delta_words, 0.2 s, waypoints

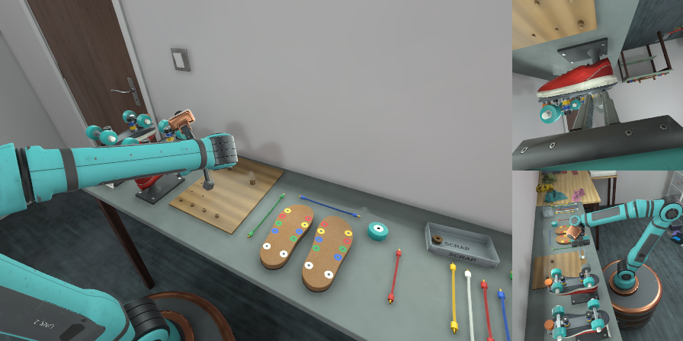R -282 434 651, -77 45 46, -51 1 -86, 17. Camera 1413, -3 59 81, 100 5 0

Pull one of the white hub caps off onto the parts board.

R right 19 down 11 near 10 tipnear 6 tipright 11 close 17
